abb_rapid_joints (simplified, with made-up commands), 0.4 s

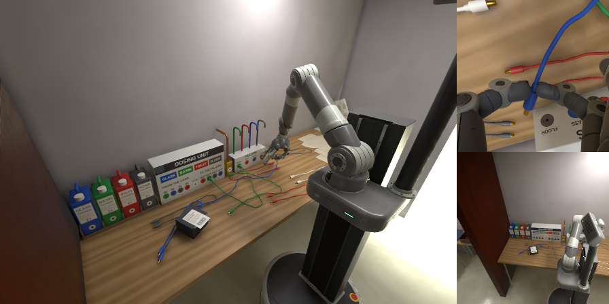R joints 101 46 -19 102 25 38 -129, -169 -527 113, 3 -12 -99, 91 -40 7, 5, tips 0 -14 158, 30 95 176, 0 14 160, -30 95 176. Torso joints 862. Base. Camera 800 276 841, -50 -72 -48, -82 58 -1
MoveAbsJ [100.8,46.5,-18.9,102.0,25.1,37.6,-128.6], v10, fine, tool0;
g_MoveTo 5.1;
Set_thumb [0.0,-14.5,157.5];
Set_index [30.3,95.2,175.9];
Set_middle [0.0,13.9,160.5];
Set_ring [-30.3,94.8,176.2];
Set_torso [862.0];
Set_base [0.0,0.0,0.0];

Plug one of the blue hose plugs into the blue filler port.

MoveAbsJ [101.7,51.2,-11.8,96.8,19.7,37.1,-140.1], v200, fine, tool0;
g_MoveTo 0.0;
Set_thumb [0.0,2.0,146.5];
Set_index [30.3,95.7,175.7];
Set_middle [0.0,-14.0,141.4];
Set_ring [-30.3,94.9,176.1];
